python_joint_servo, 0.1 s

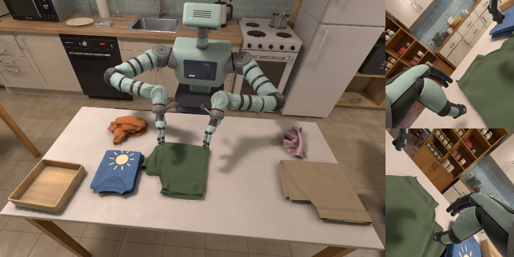R joints 81 59 -64 116 61 -82 96, 584 -115 949, 27 5 -96, 95 16 28, 48, tips 13 10 105, 18 70 106, 4 71 105. L joints 73 50 -53 115 60 -93 95, 579 88 950, 28 -5 -96, -95 16 -28, 51, tips 13 -9 104, 18 -72 106, 3 -72 105. Torso joints 188. Base. Camera 1175 86 1610, -71 -8 -70, -13 99 2
right.servo_j([1.410, 1.032, -1.119, 2.017, 1.056, -1.436, 1.676])
right.gripper.move(0.048)
right.move_thumb(0.013, 0.010, 0.105)
right.move_index(0.018, 0.070, 0.106)
right.move_middle(0.004, 0.071, 0.105)
left.servo_j([1.283, 0.874, -0.932, 2.001, 1.050, -1.627, 1.649])
left.gripper.move(0.051)
left.move_thumb(0.013, -0.009, 0.104)
left.move_index(0.018, -0.072, 0.106)
left.move_middle(0.003, -0.072, 0.105)
torso.move(0.188)
base.move(0.000, 0.000, 0.000)

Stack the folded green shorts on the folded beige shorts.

right.servo_j([1.397, 1.032, -1.139, 2.089, 1.108, -1.526, 1.765])
right.gripper.move(0.052)
right.move_thumb(0.012, 0.006, 0.105)
right.move_index(0.018, 0.072, 0.106)
right.move_middle(0.004, 0.073, 0.105)
left.servo_j([1.296, 0.850, -0.975, 2.050, 1.131, -1.744, 1.762])
left.gripper.move(0.054)
left.move_thumb(0.013, -0.006, 0.104)
